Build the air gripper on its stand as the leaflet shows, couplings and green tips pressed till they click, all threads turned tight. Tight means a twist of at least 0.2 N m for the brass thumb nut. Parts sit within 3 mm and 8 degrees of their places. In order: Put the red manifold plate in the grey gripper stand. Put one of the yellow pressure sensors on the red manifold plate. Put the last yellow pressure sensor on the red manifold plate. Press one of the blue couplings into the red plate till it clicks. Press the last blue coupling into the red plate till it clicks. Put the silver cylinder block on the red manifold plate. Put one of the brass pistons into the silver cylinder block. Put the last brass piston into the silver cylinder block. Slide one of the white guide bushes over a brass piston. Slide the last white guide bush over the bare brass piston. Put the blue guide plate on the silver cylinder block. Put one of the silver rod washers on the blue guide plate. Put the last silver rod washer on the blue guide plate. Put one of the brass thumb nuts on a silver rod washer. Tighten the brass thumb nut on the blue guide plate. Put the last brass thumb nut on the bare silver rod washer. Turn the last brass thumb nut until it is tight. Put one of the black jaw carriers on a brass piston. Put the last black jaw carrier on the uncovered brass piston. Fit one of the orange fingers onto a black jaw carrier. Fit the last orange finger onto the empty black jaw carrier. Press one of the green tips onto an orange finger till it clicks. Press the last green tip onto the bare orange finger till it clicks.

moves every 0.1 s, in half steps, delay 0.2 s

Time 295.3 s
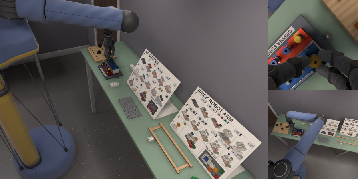C540 R453723619501600499552500585013t500482676i515518678m485518678e489609523

R497496500500518500500
hold
Rt500511495i500491496m500491497
Rt500506497i500494498m500494498
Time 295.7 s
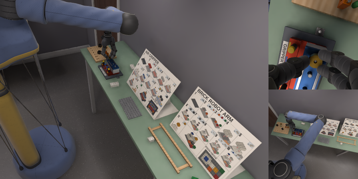C540 R453723619501600499578500563013t500482676i515518678m485518678e488610523

Rt500502499i500498499m500498499
Rt500499500i500501500m500501500
Rt500498500i500502500m500502500
Rt500497500i500503500m500503500
Rt500496500i500504500m500504500
Rt500496500i500504500m500505500
Rm500503500
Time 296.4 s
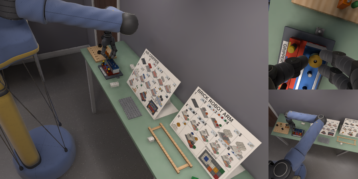C540 R453723619501600499578500563021t500478676i515522678m485521678e488610523

Rt500498500i500501500
hold
R496496499500494500500e502494497
R496492499500460500500e503486500
R498488499500424500500e503482500
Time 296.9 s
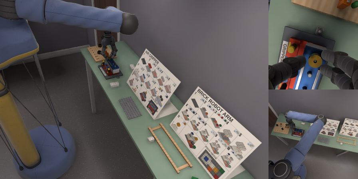C540 R453723619501600499577500563027t500475676i515524678m485524678e488610523

R501488498500408500500e503480500
R501490498500404500500e503482500
R498494499499404502500e503484500
R500496500499404502500
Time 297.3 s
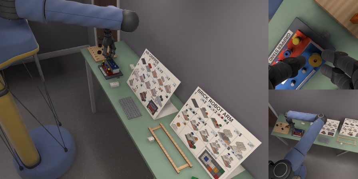C540 R453721619501600500531500595027t500475676i515524678m485524678e489605523

R502496501500404500500
R499498502498404499500e502480507
R499498502498406499500
R500496503500406500500
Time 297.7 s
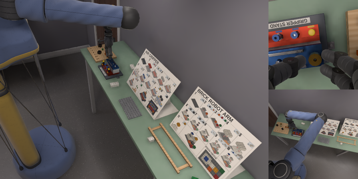C540 R454721619500600499459501591027t500475676i515524678m485524678e490601525

R499496502500404500500e502484501
R499496502500404500500
R498496503500406500500
R498498503497404500500e500480513
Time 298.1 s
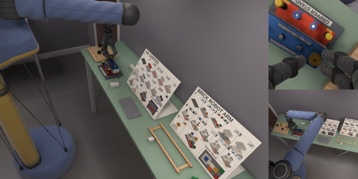C540 R454721619501600500409501541027t500475676i515524678m485524678e490597526

R496498505498406499500
R495496506500404500500
R493496502500404500500e501478506
R494496501500404500500
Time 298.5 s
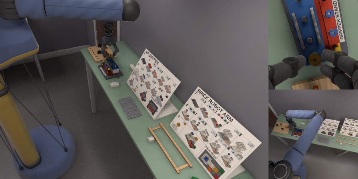C540 R454721620501600499405500470027t500475676i515524678m485524678e490593529

R496496502500406500500
R494498501499406502500e499482512
R494498501500406500500
R494496501500404500500
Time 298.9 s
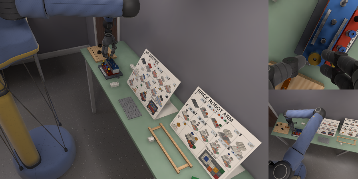C540 R454721620500600500449500414027t500475676i515524678m485524678e490588532

R493496499500404500500e499478512
R493496499498406499500
R493498499500404500500
R494498498499404502500e498476509
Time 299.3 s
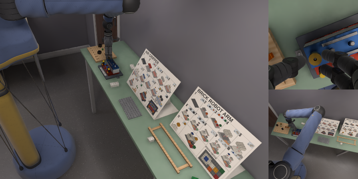C540 R453721620501600500519499402027t500475676i515524678m485524678e489582535

R497496498500406500500
R496498499500404500500
R497502498500404500500
R497502498500404500500e496478512
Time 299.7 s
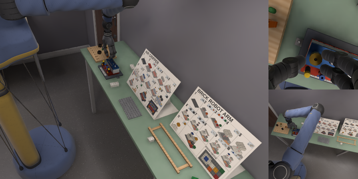C540 R453721620500600500580499440027t500475676i515524678m485524678e488577537

R495506496499406502500
R497504498498426499500
R498502499500466500500
R498498499500492500500
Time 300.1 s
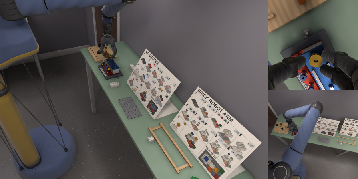C540 R452723619500600499600500507027t500475676i515524678m485524678e487573540

hold
hold
Rt500504501i500495500m500494500
hold
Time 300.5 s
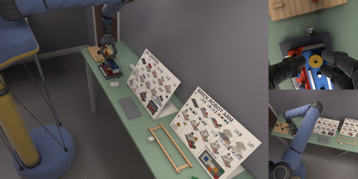C540 R453723619500600499599500516027t500475676i515524678m485524678e487573540

Rt500505500i500495500
Rt500506500i500499500m500500499
Rt500506499m500500499
Rt500503499i500496499m500496499
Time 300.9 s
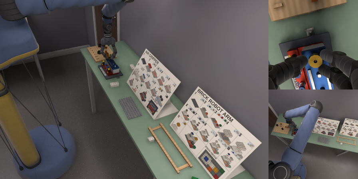C540 R453723619501600499599500516019t500479677i515521679m485521679e487573540

Rt500507496i500491497m500490497
Rt500512495i500487496m500486496
R496498502500522500500t500514494i500486495m500486495
R496496502500560500500
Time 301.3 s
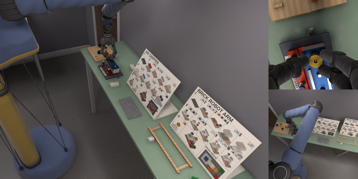C540 R453723619501600499599500516016t500481676i515520678m485520678e487573540

R495496503500588500500i500488496m500488496e506524487
R496496505501594498500
R498496503501596498500
R499498502500596500500
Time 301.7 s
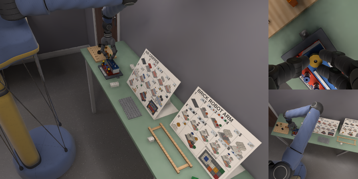C540 R453723620500600499591499459014t500483676i515519678m485518678e488577538

R499498502500596500500
R497498500501594498500e504522488
R497498500501596498500
R497498500500596500500
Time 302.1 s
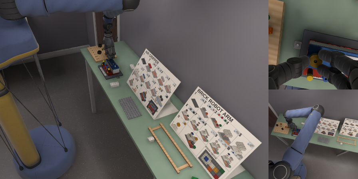C540 R453723620500600500541499409013t500483676i515519678m485518678e489583535

R498498499500596500500
R498498499500596500500e501524488
R497498498498594499500
R497496498500596497500
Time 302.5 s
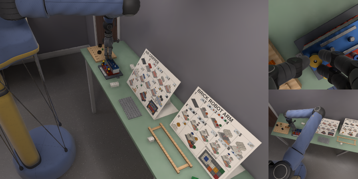C540 R454723621500600500469500405013t500482676i515518678m485518678e490588532

R497498498501596498500
R497498498500596500500e501524486
R497498498500594500500
R497498498500596500500e499522492
